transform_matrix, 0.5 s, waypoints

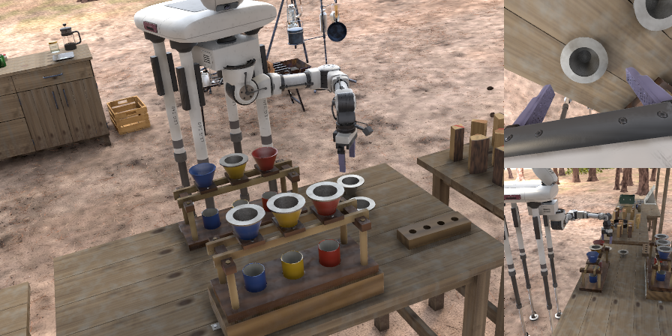R 649 163 133, -1 -1 -100, 54 -84 0, 110. Base. Camera 1988 -958 1010, -79 43 -45, 53 84 -12
matrix: 0.841 0.542 -0.008 0.649 0.541 -0.841 -0.005 0.163 -0.010 0.000 -1.000 0.133; gripper: 0.110
base: 0.000 0.000 0.000

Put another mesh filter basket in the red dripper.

matrix: 0.840 0.542 -0.004 0.652 0.542 -0.840 -0.002 0.172 -0.004 -0.001 -1.000 0.048
